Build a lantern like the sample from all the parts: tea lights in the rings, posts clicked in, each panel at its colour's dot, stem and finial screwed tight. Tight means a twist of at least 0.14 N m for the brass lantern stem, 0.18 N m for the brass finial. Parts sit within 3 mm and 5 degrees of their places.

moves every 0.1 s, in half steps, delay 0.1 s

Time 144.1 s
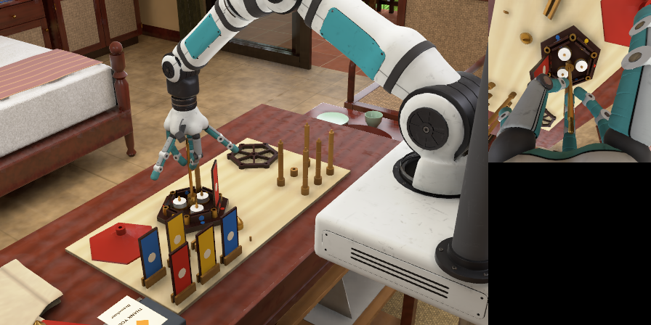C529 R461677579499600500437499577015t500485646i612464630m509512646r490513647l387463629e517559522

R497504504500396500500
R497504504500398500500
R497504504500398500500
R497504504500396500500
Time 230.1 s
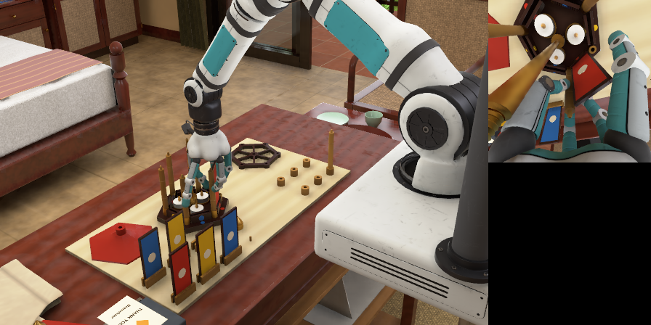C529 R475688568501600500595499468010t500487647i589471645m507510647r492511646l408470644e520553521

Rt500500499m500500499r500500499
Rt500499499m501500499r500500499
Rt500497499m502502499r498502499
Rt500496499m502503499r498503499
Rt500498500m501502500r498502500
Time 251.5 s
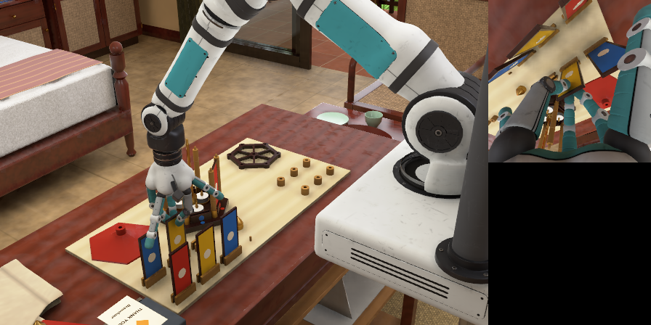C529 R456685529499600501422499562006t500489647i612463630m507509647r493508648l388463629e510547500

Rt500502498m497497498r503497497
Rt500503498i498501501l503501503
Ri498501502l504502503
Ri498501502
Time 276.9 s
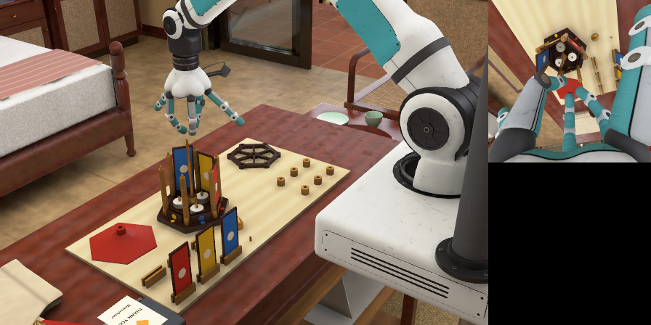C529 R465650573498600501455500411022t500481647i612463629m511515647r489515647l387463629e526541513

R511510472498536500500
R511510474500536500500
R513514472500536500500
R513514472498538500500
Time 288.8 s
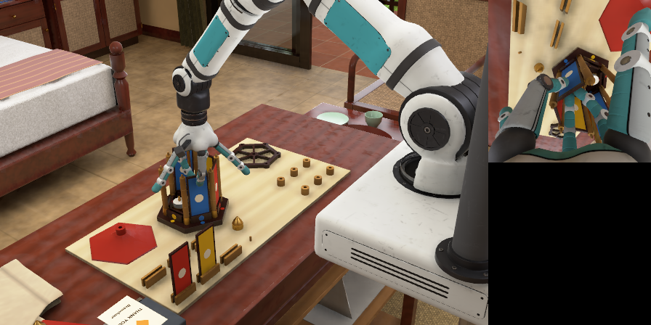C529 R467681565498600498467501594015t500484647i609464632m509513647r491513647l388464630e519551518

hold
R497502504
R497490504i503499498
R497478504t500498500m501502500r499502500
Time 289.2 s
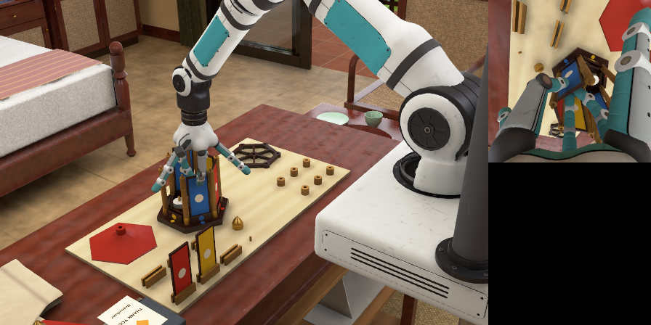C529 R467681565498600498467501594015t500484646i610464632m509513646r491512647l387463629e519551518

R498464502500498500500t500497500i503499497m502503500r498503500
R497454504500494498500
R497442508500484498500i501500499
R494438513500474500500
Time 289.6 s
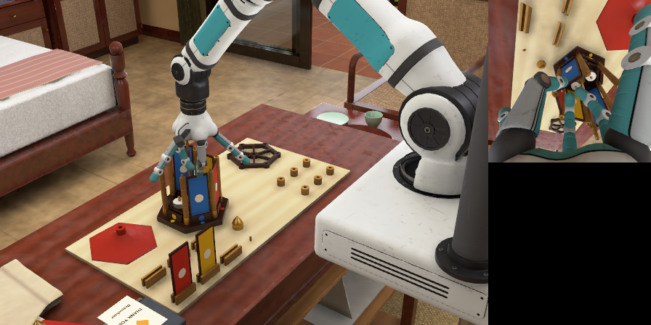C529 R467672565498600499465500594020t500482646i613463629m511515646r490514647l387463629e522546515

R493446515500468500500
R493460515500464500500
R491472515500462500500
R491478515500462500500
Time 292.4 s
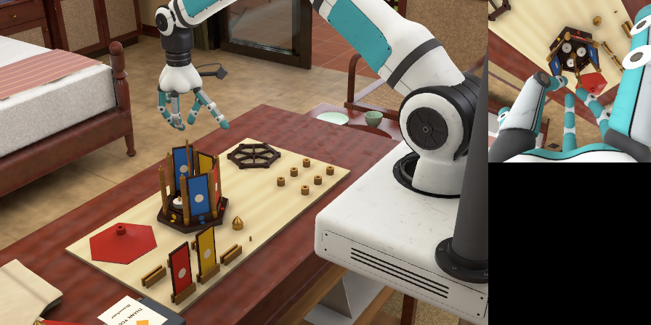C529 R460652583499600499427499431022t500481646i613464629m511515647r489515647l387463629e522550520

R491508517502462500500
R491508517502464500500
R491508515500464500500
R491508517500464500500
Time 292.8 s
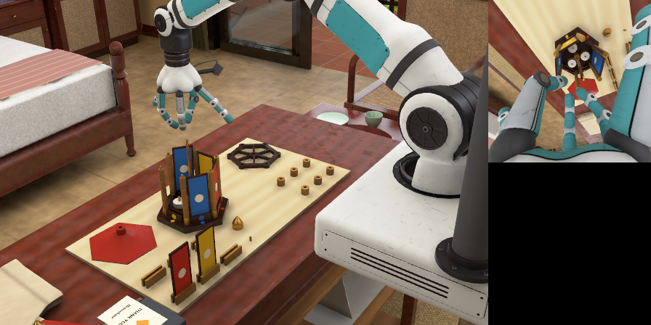C529 R459653586499600499450499413022t500481646i613464629m511515647r489515647l387463629e521553521

R491512517500462500500
R491512517500462500500
R493512517500464500500
R493512517500464500500
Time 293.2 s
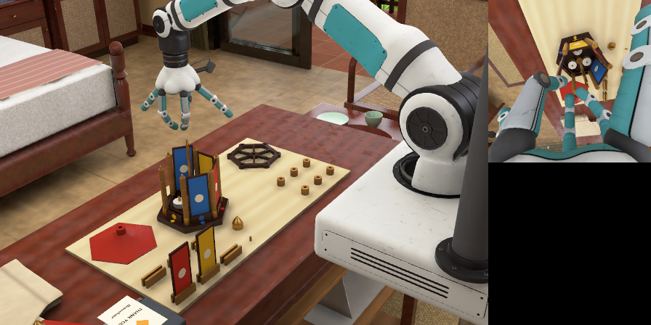C529 R457654589500600499480499402022t500481646i613464629m511515647r489515647l387463629e519558524

R491512517500462500500
R491512517502462500500
R491514517502464500500
R491514517500464500500
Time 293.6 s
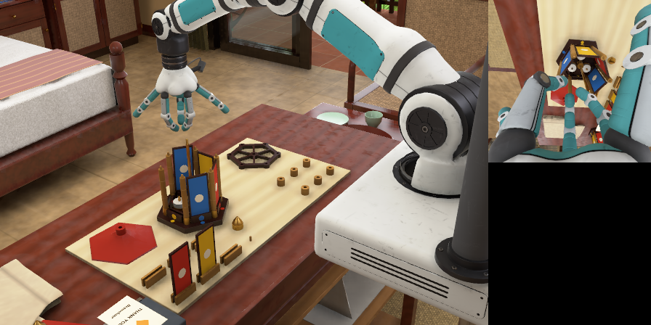C529 R457656591500600500506500400022t500481646i613464629m511515647r489515647l387463629e519560525

R491514515500466498500
R491512515500472500500
R494508511500484500500
R497506508
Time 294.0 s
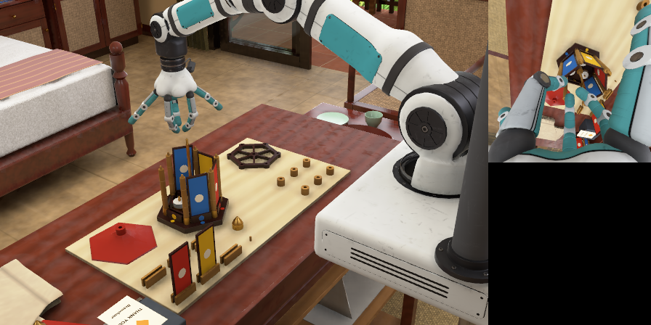C529 R455658593500600500530500405022t500481646i613464629m511515647r489515647l387463629e518564526

hold
hold
R495504507500496500500
R495506507500492500500
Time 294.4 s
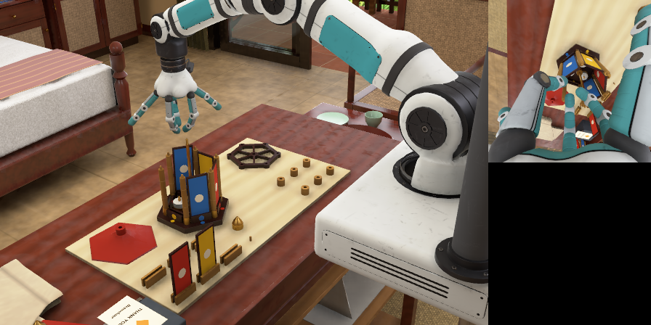C529 R456659594500600500534500406022t500481646i613464629m511515647r489515647l387463629e517565526

R495506507500494500500
hold
hold
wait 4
R494514501
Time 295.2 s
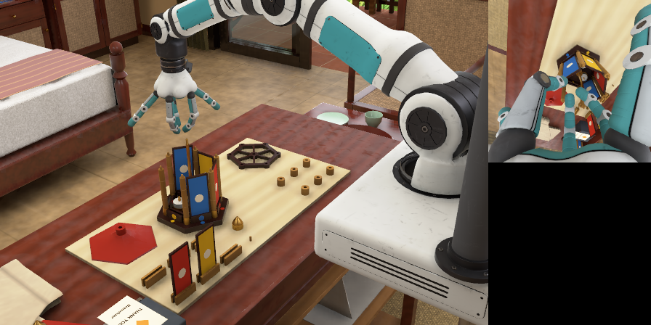C529 R455659594500600500536500407022t500481646i613464629m511515647r489515647l387463629e517565526

R492528499
R494542499
R496552501
R495556503
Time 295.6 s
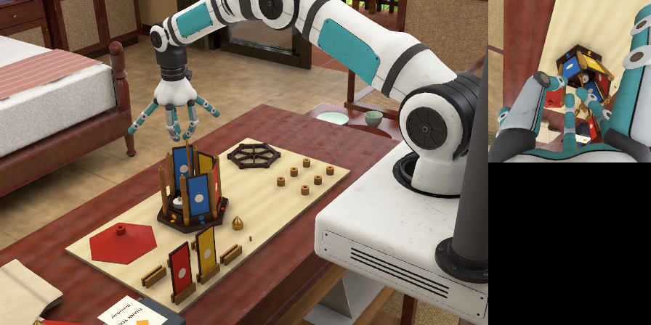C529 R455667593500600500536500407022t500481646i613464629m511515647r489515647l387463629e516568527

R495554505
R495544505
R495530505
R495516505
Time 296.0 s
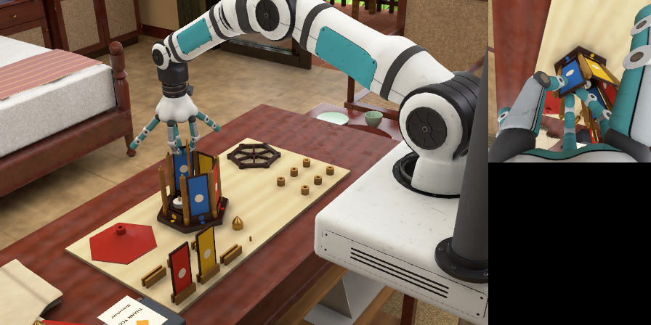C529 R455676593500600500536500407022t500481646i613464629m511515647r489515647l387463629e515573528

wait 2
Rt500501500m499499500r501498500
Rt500504500m497496500r503495500
hold
Rt500504500m497496500r504495499
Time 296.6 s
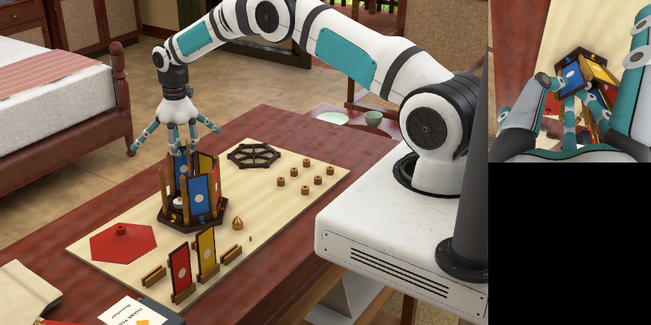C529 R455676593500600500536500407017t500483646i613464629m510514647r490513647l387463629e515573528

Rt500504500m497496500r504495499
Rt500504501m497496500r504495500
Rt500504500m497495500r503496500
Rt500505500m496495499r504495502
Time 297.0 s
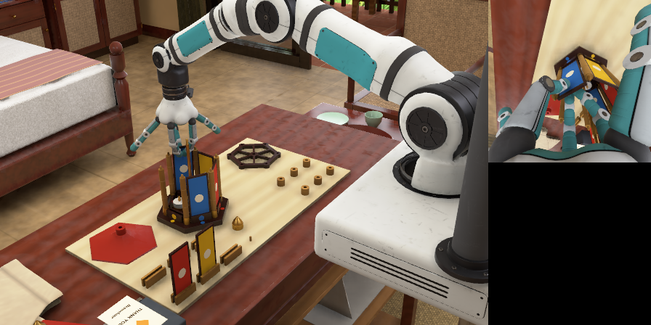C529 R455676593500600500536500407007t500488647i613464629m508510647r494508647l387463629e515573528

Rt500501499m495494501r503497501
Rt500503499i499500501m495495500r503497497
Rt500503498i497501503m497497497l502501502
Ri496501504m497498495l503501503
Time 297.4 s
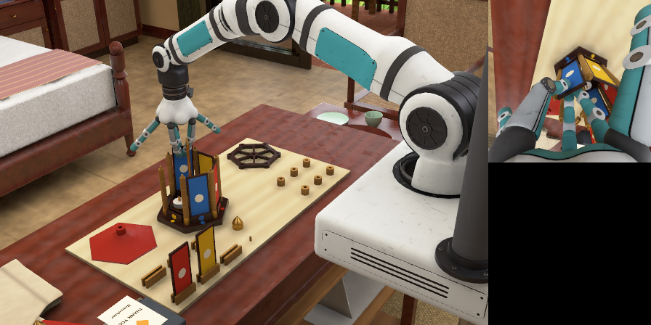C529 R455676593500600500536500407004t500489647i612464629m506507650r494507649l387463629e515573528

Ri495502504l503501503
hold
Ri498500501
Ri499500501
R495502503i499500501
R495502503502498498500
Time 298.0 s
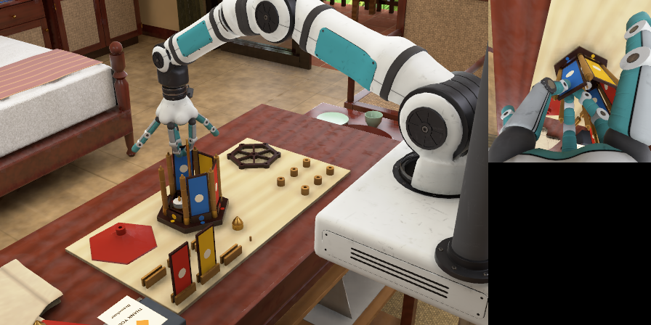C529 R455676593500600500536500407004t500489647i607465634m507508647r494507648l391464632e515573528

R494502501503498496500
R494500501503498496500
R494500501503498496500
hold
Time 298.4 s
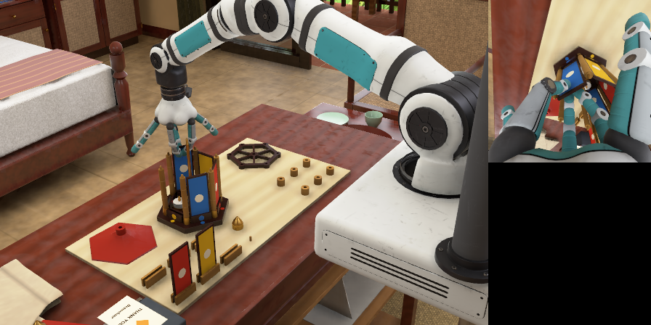C529 R455675592502600502537502407004t500489647i606465635m507508647r494507648l391464632e514572527

hold
hold
Rl501500501
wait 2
R495504505502500498500
hold
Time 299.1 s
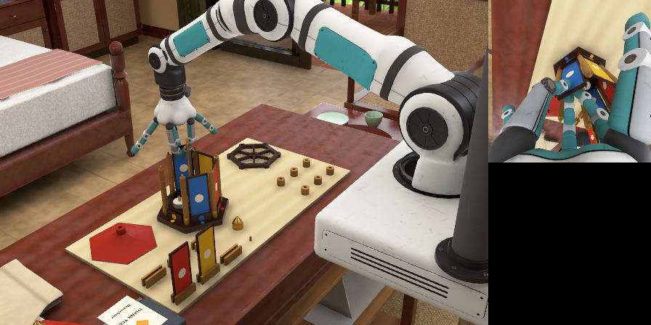C529 R455675592503600503538502407004t500489647i606465635m507508647r494507648l392464633e514572527

hold
R495502505502500500500
hold
R495506503
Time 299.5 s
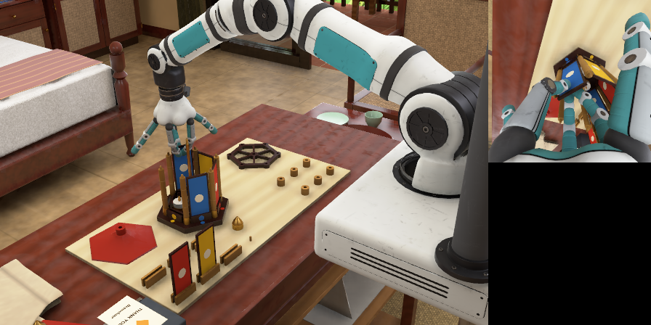C529 R454675592503600505538503407004t500489647i606465635m507508647r494507648l392464633e514572526

R497512506
R497514506
R495514505
R495512505
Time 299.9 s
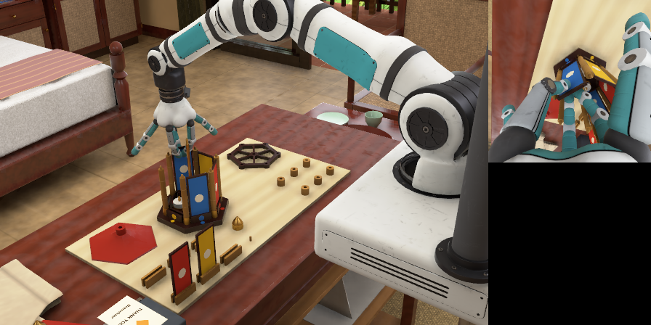C529 R454677592503600505538503407004t500489647i606465635m507508647r494507648l392464633e514573527

hold
hold
hold
R495510503
R495518503
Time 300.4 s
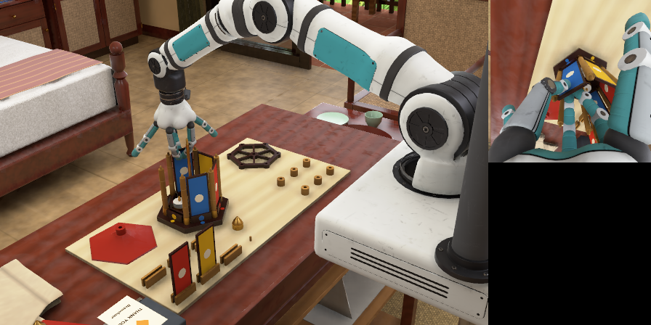C529 R454677592503600505538503407004t500489647i606465635m507508647r494507648l392464633e514573527

R495520505
R495518505t500502499m498498499
Rt500501500m499499500r501499500
Rt500499500m500501500r500501500
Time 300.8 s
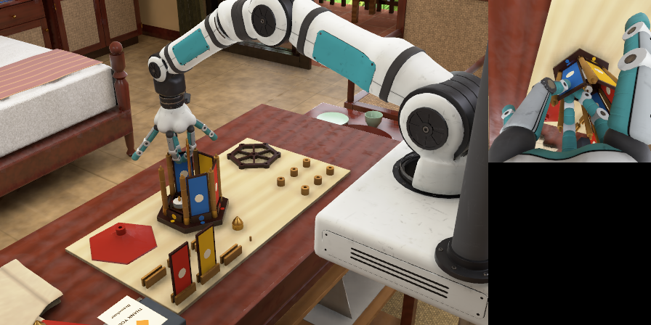C529 R454680592503600505538503407004t500489647i606465635m507508647r494507648l392464633e513575527

R497504506r499501500
Rt500499499m501501499
Rt500499500r499501500
Rt500497500m502503500r498503500
Rt500495500i502499498m502504500r497505499l499500499
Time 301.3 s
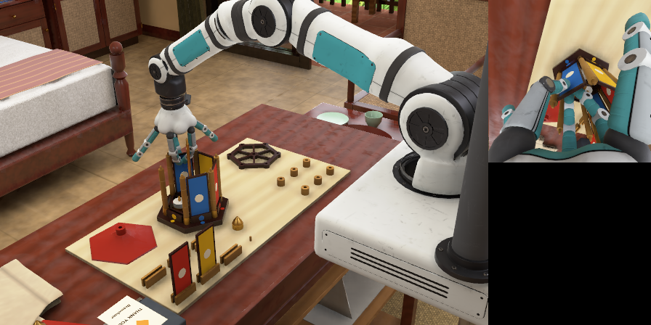C529 R454681592503600505538503407007t500488647i606465635m508509647r493508648l392464633e513575527

Rt500497500i504499497r498504499l497499497
Ri505498496l496499497
Ri504499496m500501500
hold
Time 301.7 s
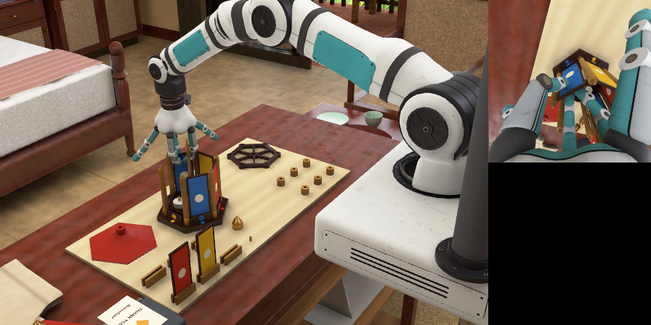C529 R454681592503600505538503407016t500484647i610464632m510512647r490512647l391464633e513575527

Ri501500499l498499498
Rr501500499
Ri502499498l499500499
R495502505i504499496
R495492505
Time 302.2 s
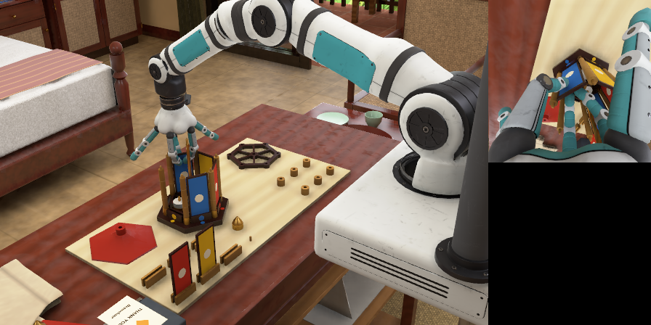C529 R454681592503600505538503407015t500484647i609464632m510513647r491513646l388463630e513575527

R495478505t500499499m500501499r499501500
R497468504t500497499i503499498m502503499r498503500
R497458504t500497500
R496438499500504500500i503499497
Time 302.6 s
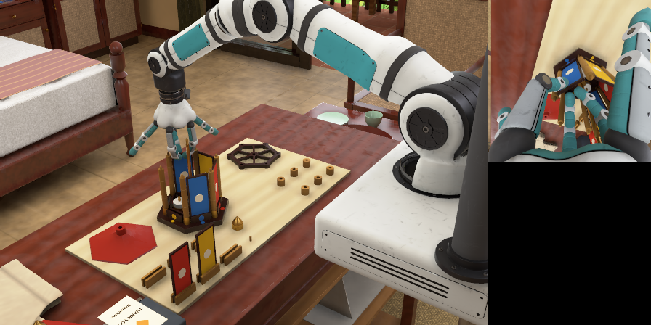C529 R454676592503600505538503407017t500483646i610464632m510513646r491513646l387463629e514572526

R497422493498510500500i502499498
R501420482500522500500
R505430472500532500500
R506448467500536502500
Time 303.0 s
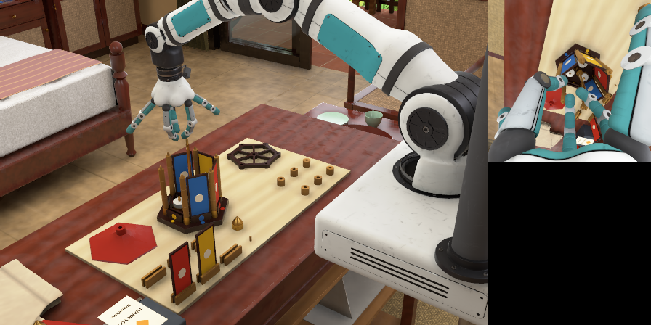C529 R455660590503600505529504404022t500481647i613463629m511516646r489515646l387463629e517561523

R507468465498536502500
R505482464498536502500
R504490466500538500500
R506494467500538500500
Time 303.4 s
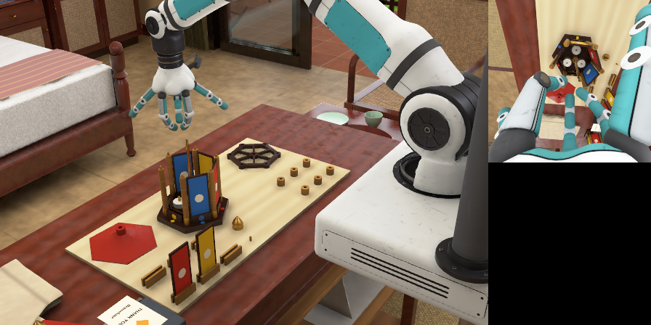C529 R457651581502600504502504400022t500481647i613463629m511516646r489515646l387463629e520550517

R506498467500536502500
R507500465500536502500
R507504465500538502500
R506506467498538502500
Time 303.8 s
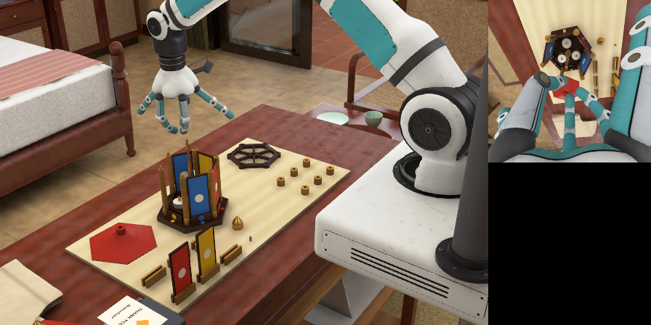C529 R459649572502600504470504405022t500481647i613463629m511516646r489515646l387463629e522542511

R506508467498536500500
R506508467500536500500
R507510465500538502500
R507512465500538502500
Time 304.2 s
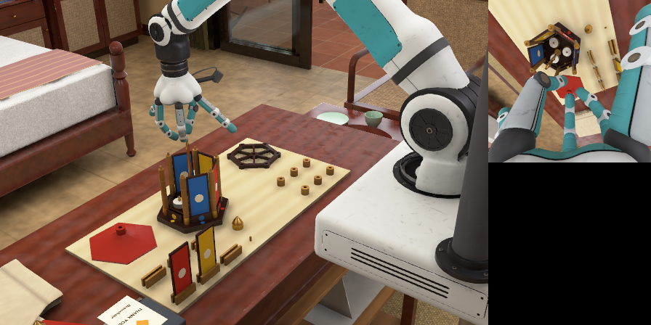C529 R461651564502600503447504415022t500481647i613463629m511516646r489515646l387463629e523539509

R509514465500536500500
R507514465500536502500
R507514465498538502500
R507516465498538500500
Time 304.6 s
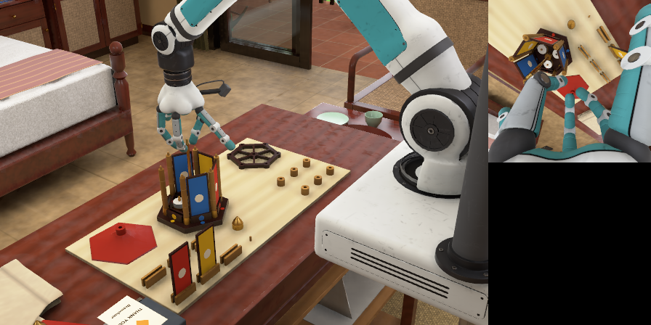C529 R463653555501600503423503437022t500481647i613463629m511516646r489515646l387463629e525535504

R506516467500536500500
R507518465500536502500
R507516465498538502500
R507518465498538502500
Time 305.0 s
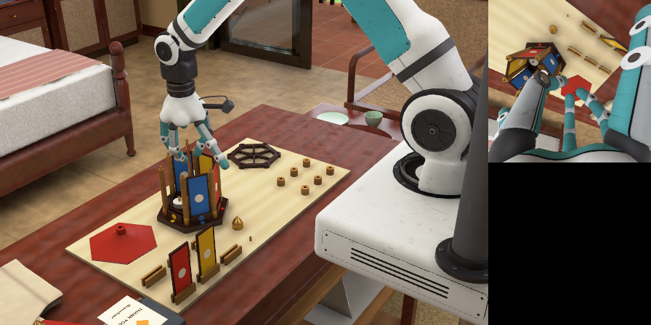C529 R465656547501600502409502458022t500481647i613463629m511516646r489515646l387463629e526533501

R509518465500536500500
R509518465500536500500
R507518465500536502500
R507518465498538502500
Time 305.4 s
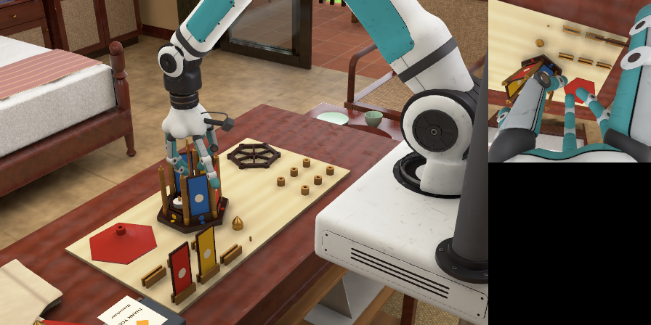C529 R468659538501600502401501489022t500481647i613463629m511516646r489515646l387463629e526530497

R507518465498538500500
R509518465500536500500
R506518467500536502500
R507518465498538502500
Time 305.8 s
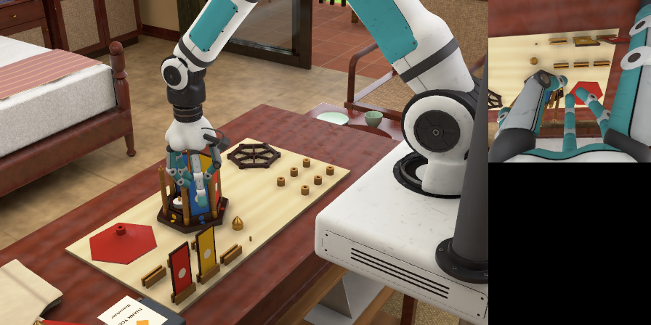C529 R469662530500600501401500514022t500481647i613463629m511516646r489515646l387463629e526529495

R509520465498538500500
R509518465498536500500
R507518465500536500500
R506516469500534500500
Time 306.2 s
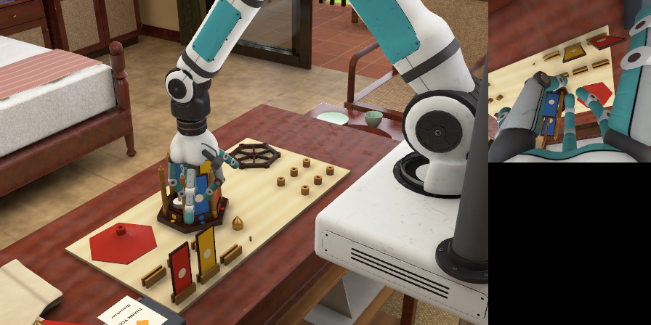C529 R472666521500600501411500545022t500481647i613463629m511516646r489515646l387463629e526528492

R505512474498528502500
R503510482498520502500
R502508490500514500500
R501504496
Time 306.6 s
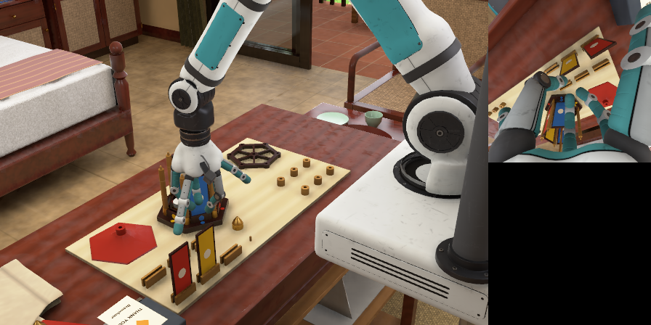C529 R473668515499600500421499561022t500481647i613463629m511516646r489515646l387463629e526528490

R498502500
hold
hold
hold
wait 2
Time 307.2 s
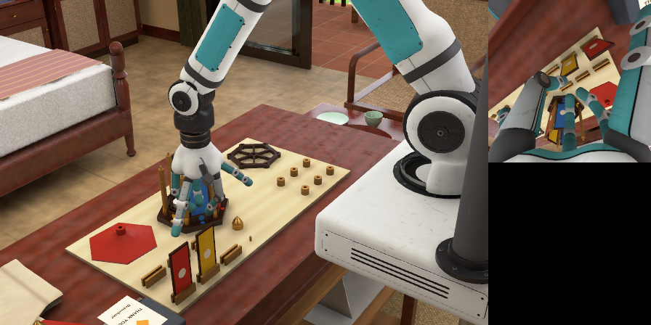C529 R473668515500600501422499563022t500481647i613463629m511516646r489515646l387463629e526528490

hold
R500514502
R502528502
R502542502
R501550504
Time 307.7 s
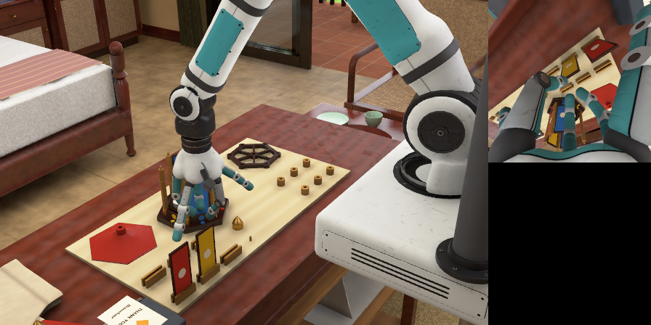C529 R474672515500600500422500563022t500481647i613463629m511516646r489515646l387463629e525529490

R499554504
R498552502
R498542502
R500528502
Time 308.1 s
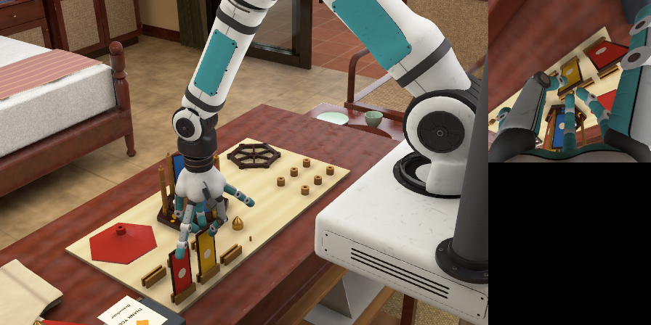C529 R474684515500600500422500563022t500481647i613463629m511516646r489515646l387463629e517536494

R497514504
hold
R498504502
R500504502t500502500r500499501
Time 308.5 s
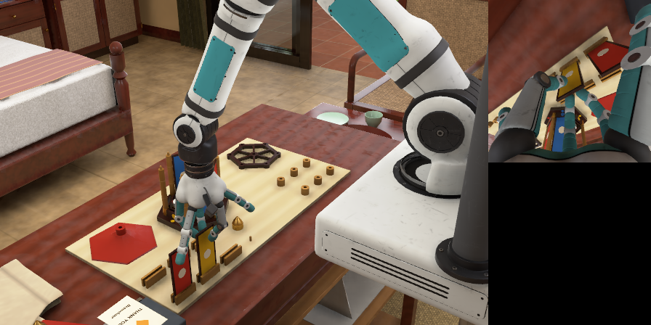C529 R474685515500600501422499563022t500481647i613463629m511516646r489515646l387463629e517537494

Rt500505500m497497501r502496501
Rt500506500
Rt500506500m497496500r504495500
Rt500506499m496495499r504495499
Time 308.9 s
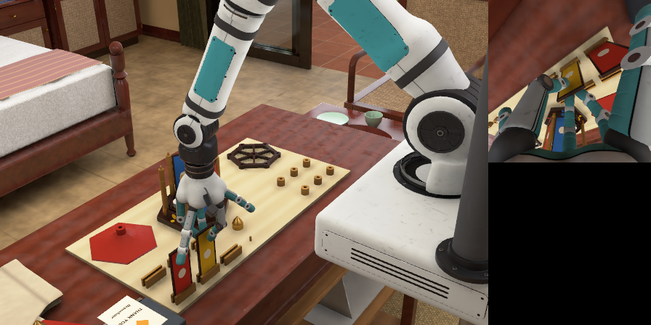C529 R474685515500600501422499563015t500486647i613463629m509514647r491513647l387463629e516537494

Rt500506499m497495499r504495499
Rt500505500m497495500r504495499
Rt500499500m497496500r501499499
Rt500501499m499499499r502498499
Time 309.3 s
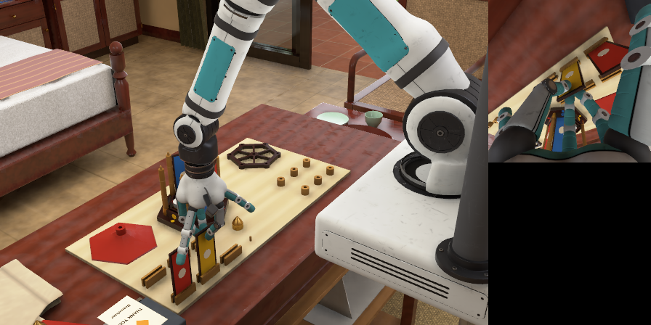C529 R474685515500600501422499563005t500491647i613463629m507510648r493509648l387463629e517537494

Rt500503498i497501503m498498498r502497498l502501502
Ri496501504r503497498l504501504
Rl505502505
hold
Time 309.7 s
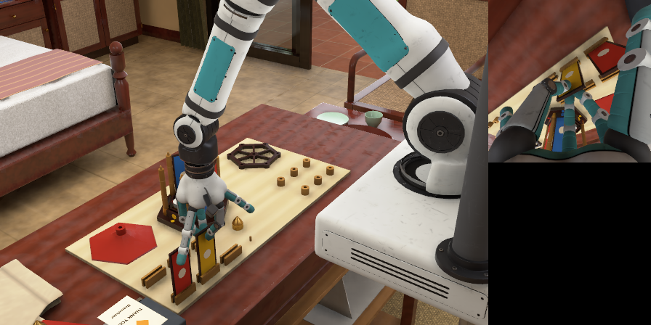C529 R474685515500600501422499563005t500491647i611464631m507509647r493508647l389464631e516537494

Rl501500501
hold
R497500504
R497490504
R498480502
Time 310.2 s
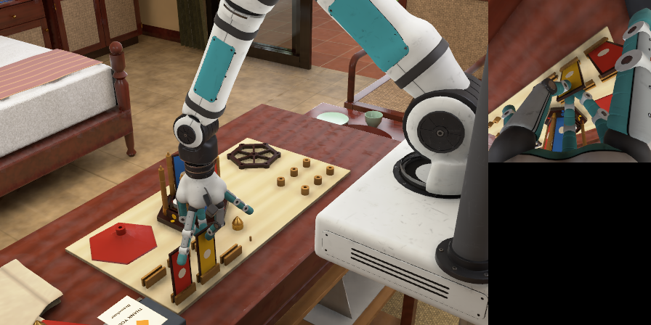C529 R474685515500600501422499563005t500491647i609464633m507509647r493508647l391465633e517537494

R500472502
R497464504
R496448509498504500500
R491434517498512500500
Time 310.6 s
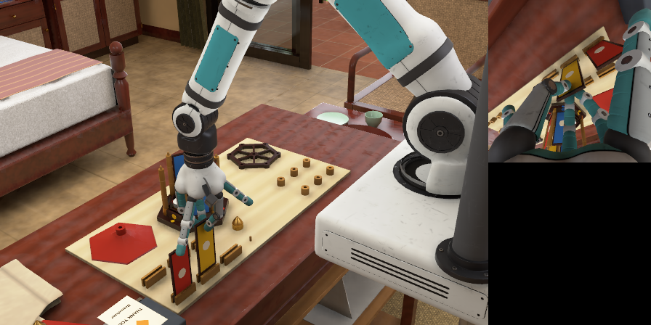C529 R474677515500600500422499563005t500491647i609464633m507509647r493508647l391465633e522531492

R487426528500522500500
R481426537500532498500
R478436543500536498500
R478450543500536500500
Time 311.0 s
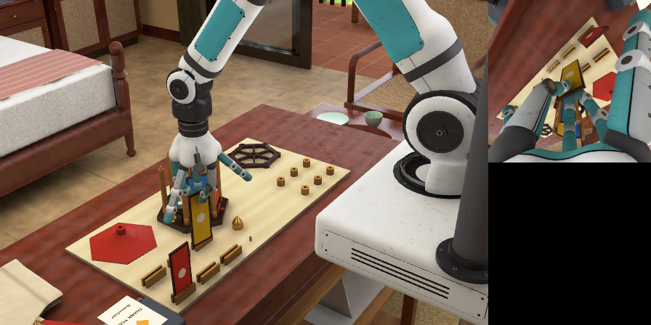C529 R471662520500600500433499574005t500491647i609464633m507509647r493508647l391464633e528527490

R478458543500536500500
R478464543500538500500
R478470543500538500500
R478474543500536500500
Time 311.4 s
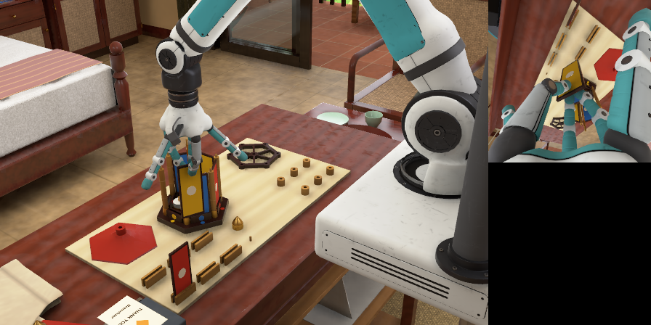C529 R467652529500600501456499590005t500491647i609464633m507509647r493508647l391464633e530526492

R478476543500536500500
R478478543500536500500
R478482545500536500500
R478484545500536500500
